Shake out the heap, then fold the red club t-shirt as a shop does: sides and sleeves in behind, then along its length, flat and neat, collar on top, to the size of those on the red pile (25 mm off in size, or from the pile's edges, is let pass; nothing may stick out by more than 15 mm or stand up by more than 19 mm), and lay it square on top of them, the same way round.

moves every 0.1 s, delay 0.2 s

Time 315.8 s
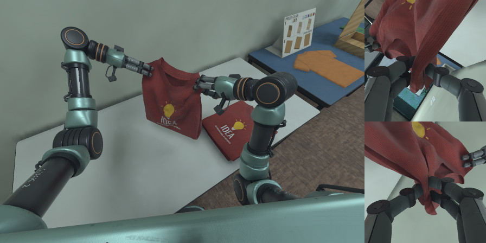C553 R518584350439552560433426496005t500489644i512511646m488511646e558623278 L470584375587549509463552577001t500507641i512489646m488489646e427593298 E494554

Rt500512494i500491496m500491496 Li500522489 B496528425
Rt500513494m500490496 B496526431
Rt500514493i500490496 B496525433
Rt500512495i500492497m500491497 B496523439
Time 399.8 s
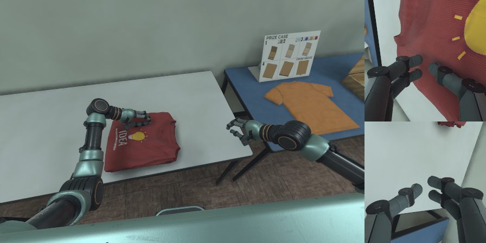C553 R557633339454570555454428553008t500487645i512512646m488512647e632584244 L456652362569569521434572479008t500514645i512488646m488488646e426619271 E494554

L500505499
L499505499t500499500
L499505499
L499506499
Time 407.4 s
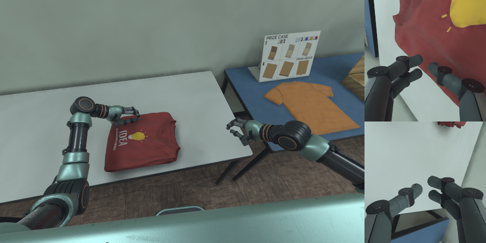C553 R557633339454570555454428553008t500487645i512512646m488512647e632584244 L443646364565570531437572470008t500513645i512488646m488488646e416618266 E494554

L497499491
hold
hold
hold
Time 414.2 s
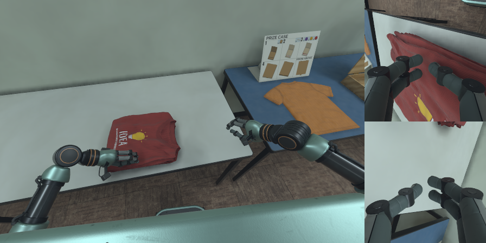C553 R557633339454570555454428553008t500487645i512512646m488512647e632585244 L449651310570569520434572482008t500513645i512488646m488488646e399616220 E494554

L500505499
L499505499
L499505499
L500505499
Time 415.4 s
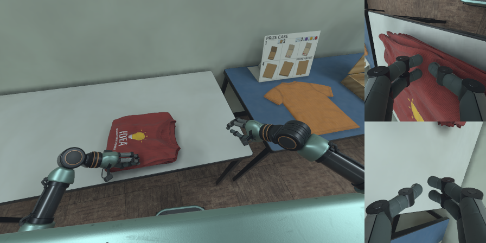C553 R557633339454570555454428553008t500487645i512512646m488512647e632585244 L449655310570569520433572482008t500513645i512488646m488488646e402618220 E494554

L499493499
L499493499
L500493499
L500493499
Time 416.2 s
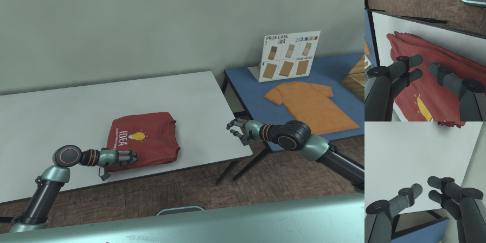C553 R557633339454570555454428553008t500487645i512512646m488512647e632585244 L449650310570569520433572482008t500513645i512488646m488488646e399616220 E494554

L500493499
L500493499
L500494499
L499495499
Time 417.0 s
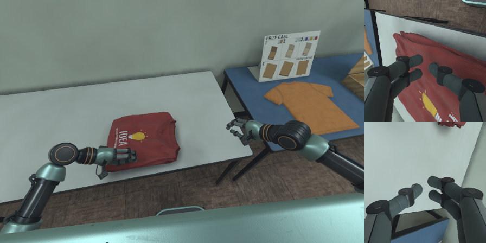C553 R557633339454570555454428553008t500487645i512512646m488512647e632585244 L449646310570569520433572482008t500513645i512488646m488488646e395613221 E494554

R500497499 L498494499499501502500
R500495499 L496488499499501503500
R500495499 L495485500499501504500
R499495499 L495485500499501504500
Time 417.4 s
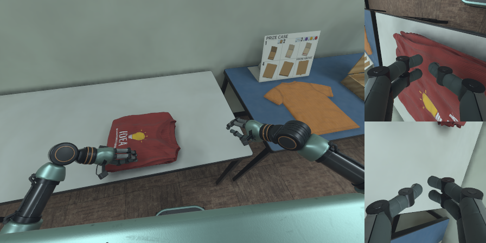C553 R557633339454570555454428553008t500487645i512512646m488512647e632584244 L449645310569570519433572481008t500513645i512488646m488488646e395613221 E494554

R500495499 L495485499499502504500
R500494499 L495485499499502504500
R500495498 L495486499499502503500
R500494499t500495500i500505500m500505500 L495486500499501503500t500505500i500495500m500494500
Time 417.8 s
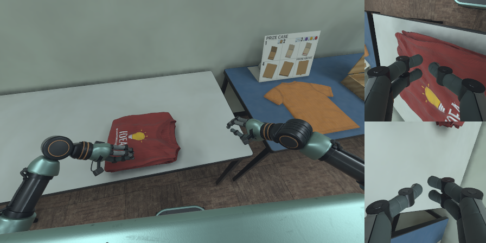C553 R557631339454570555454428553008t500487645i512512646m488512647e634580246 L447640311566573517429568482008t500513645i512488646m488488646e391611225 E494554

R500493499t500489500i500511500m500510500 L494485500499501504500t500510500i500489500m500489500
R500492499t500496500i500504500m500504500 L493484500499501506500t500504500i500495500m500495500
R500492499t500491500i500510500m500509500 L492484499499501506500t500509500i500490500m500490500
R500492499t500496500i500504500m500505500 L492484499499501506500t500504500i500495500m500495500
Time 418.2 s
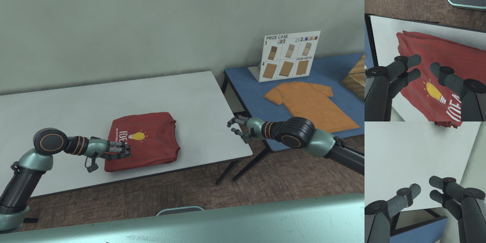C553 R557629339454570555454428553016t500483645i512515646m488516647e636574249 L444633311562578514425563482016t500517645i512485646m488484646e387608228 E494554

R501492500t500488500i500512500m500512500e505460519 L492483499499502506500t500512500i500488500m500488500
R500493499t500496500i500504500m500504500e503455523 L493484499498502506500t500504500i500496500m500496500
R499495499t500490500i500510500m500510500e501467518 L492484500498501506500t500511500i500490500m500490500
Rt500485500i500515500m500515500 L492485500499501505500t500516500i500484500m500485500
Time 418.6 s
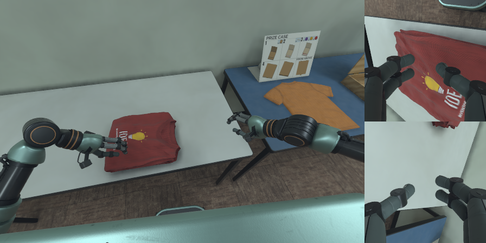C553 R557626339454570555454428553032t500475645i512524646m488524647e639561254 L441627311555583512419556483033t500525645i512476646m488475646e384605233 E494554

Rt500477500i500523500m500523500 L495490499500501503500t500523500i500477500m500477500
R500498498t500480500i500521500m500521500 Lt500519500i500480500m500480500
Rt500487500 Lt500512500
L500499499
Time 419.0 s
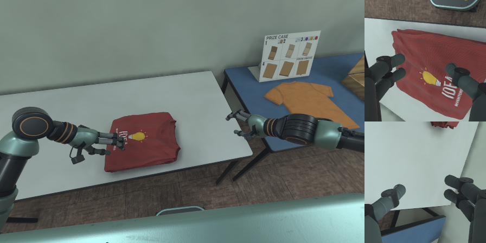C553 R557625339454570555454428553064t500459646i512539647m488539647e639553259 L438622311549587510415550483066t500542645i512459647m488460647e383604237 E494554

hold
hold
hold
hold
hold
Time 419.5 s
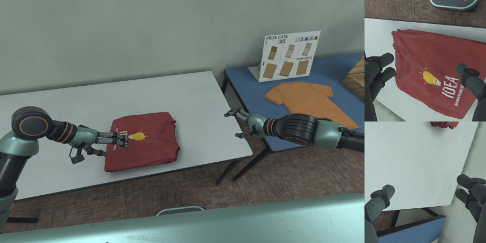C553 R557625339454570555454428553090t500446646i512553647m488553647e639553259 L438622311549587510415550483090t500554646i512447647m488447647e383604238 E494554

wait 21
L511503498501499497500t500499500i500501500m500501500
L522507496502498493500
L528509495502497491500
L527509495502497491500
L527509495503498491500
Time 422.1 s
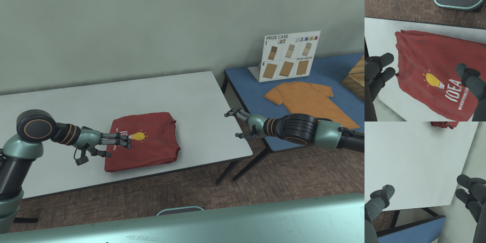C553 R557625339454570555454428553090t500446646i512553647m488553647e639553259 L441623311551585511417552483089t500554645i512448647m488447646e386607236 E494554

L527509496503498491500
L527509496502498491500
L527508496502497492500
L527509495503497492500
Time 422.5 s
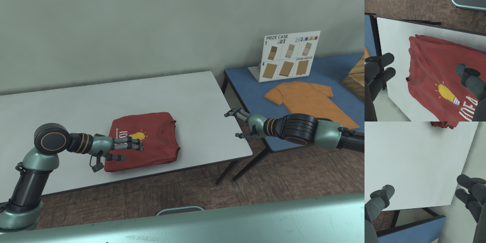C553 R557625339454570555454428553090t500446646i512553647m488553647e639553259 L453627309561577516425563482088t500553645i512448647m488448646e396615230 E494554

L527509495503498491500
L526509495502498491500
L526509496502497491500
L527509496503497491500
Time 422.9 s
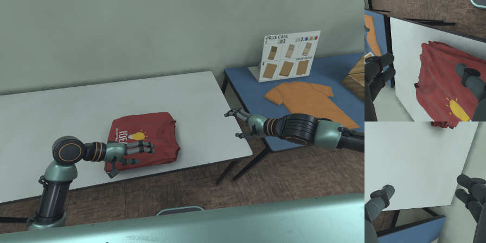C553 R557625339454570555454428553090t500446646i512553647m488553647e639553259 L466631307571567521435574482088t500553645i512448647m488448646e412623223 E494554

L526510496502498492500
L520514497501499495500
L512518500
L508520501
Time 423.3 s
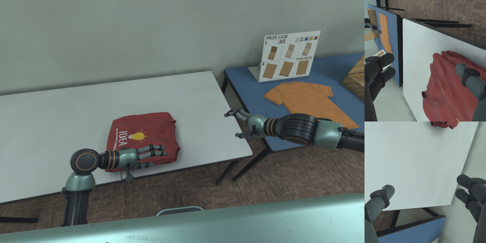C553 R557625339454570555454428553090t500446646i512553647m488553647e639553259 L477635306578557526446582482088t500553645i512448647m488448646e432627216 E494554

L506520501
L503521501
L501522500
L499514499
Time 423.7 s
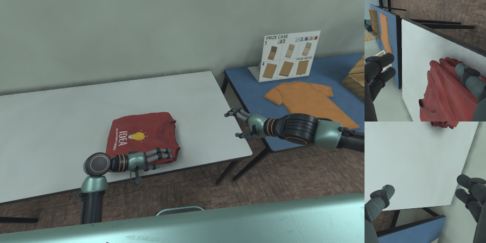C553 R557625339454570555454428553090t500446646i512553647m488553647e639553259 L482643307579556526447583482088t500553645i512448647m488448646e442627214 E494554

L499505499
hold
hold
hold
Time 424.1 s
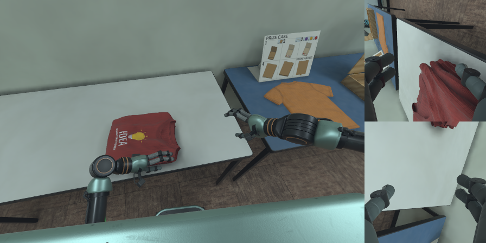C553 R557625339454570555454428553090t500446646i512553647m488553647e639553259 L482649307579556526447583482088t500553645i512448647m488448646e443627213 E494554

hold
L499498499
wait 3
L499500501
L498501502
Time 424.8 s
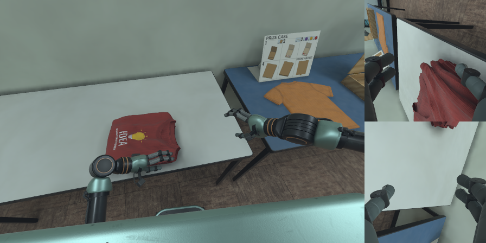C553 R557625339454570555454428553090t500446646i512553647m488553647e639553259 L482649307579556526447583482088t500553645i512448647m488448646e443627214 E494554

L498501503501500500500
L498500503
L499500503
L499500503
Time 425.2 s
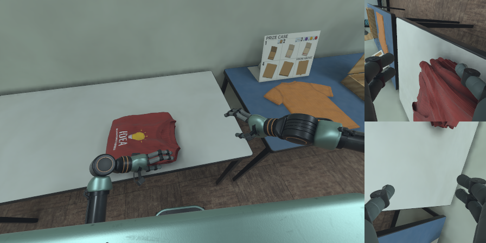C553 R557625339454570555454428553090t500446646i512553647m488553647e639553259 L482649308579556526447583482088t500553645i512448647m488448646e443627214 E494554

L499500503
L498500503
L498499503
L498499504
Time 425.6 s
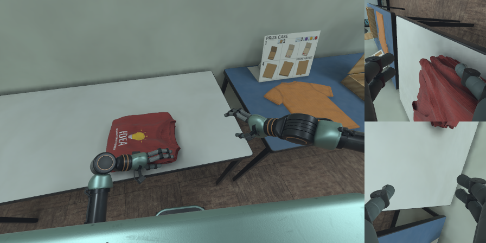C553 R557625339454570555454428553090t500446646i512553647m488553647e639553259 L482650310579556526447583483088t500553645i512448647m488448646e442627216 E494554

L499499503
L499499503
hold
hold
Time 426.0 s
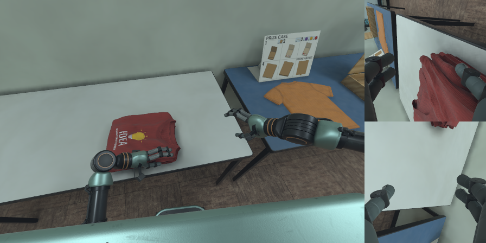C553 R557625339454570555454428553090t500446646i512553647m488553647e639553259 L481650312579556526447583483088t500553645i512448647m488448646e442628218 E494554

L499500499
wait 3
L501496491
L502493484500500499500
L500487485
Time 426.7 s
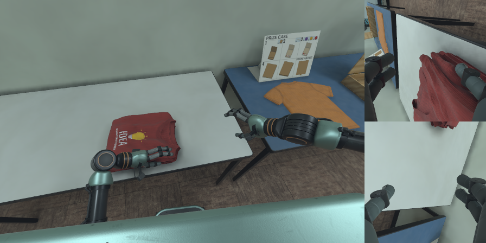C553 R557625339454570555454428553090t500446646i512553647m488553647e639553259 L481650312578556526447583483088t500553645i512448647m488448646e442628219 E494554

L496481491
L493478496
L493479497
L494479497
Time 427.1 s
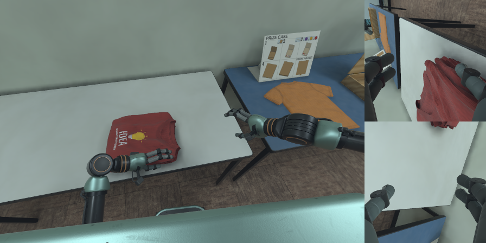C553 R557625339454570555454428553090t500446646i512553647m488553647e639553259 L481645308579556526447583483088t500553645i512448647m488448646e441627214 E494554

L493479497500500500500t500503500i500497500m500497500
L485482498499501503500
L477487501498502507500t500504500i500496500m500496500
L471489502498503509500t500504500i500495500m500496500
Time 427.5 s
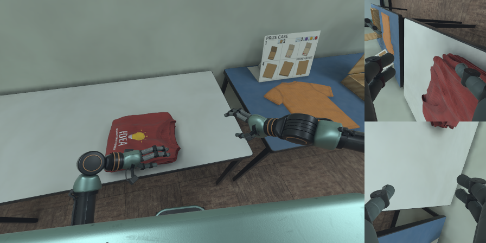C553 R557625339454570555454428553090t500446646i512553647m488553647e639553259 L478636307579556526447583482089t500554646i512448647m488448647e434627215 E494554

L471490503498502508500i500497500
L471490502498502508500t500505500i500494500m500494500
L472489502498502509500t500503500i500498500m500497500
L473489502498503509500t500506500i500494500m500494500
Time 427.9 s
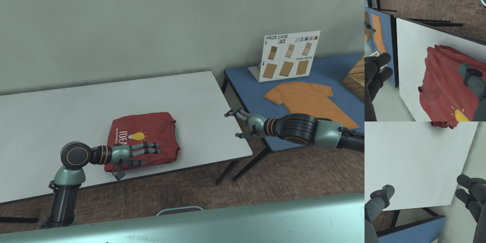C553 R557625339454570555454428553090t500446646i512553647m488553647e639553259 L468632308573565522438576482098t500558646i512443647m488443647e416624222 E494554

L473490502498503508500t500503500i500497500m500498500
L472490502498502508500t500507500i500493500m500493500
L472490502498502509500t500502500i500497500m500497500
L472490502498502509500t500507500i500493500m500492500
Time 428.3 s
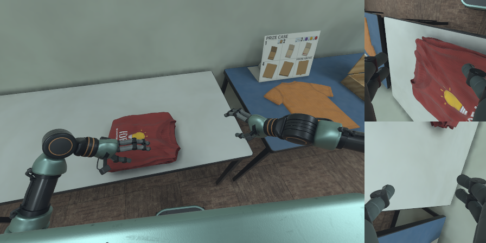C553 R557625339454570555454428553090t500446646i512553647m488553647e639553259 L456628309565574517428567482109t500564646i512438647m488438647e398617229 E494554

L473490502497502508500t500502500i500498500m500498500
L473490502497503508500t500507500i500493500m500493500
L475491502498503508500t500505500
L484494501499501505500
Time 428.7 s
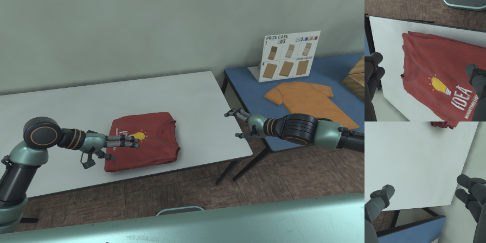C553 R557625339454570555454428553090t500446646i512553647m488553647e639553259 L446625310557581514421558482121t500569646i512432647m488431647e386607234 E494554

hold
L500499499500500501500
hold
L500499499
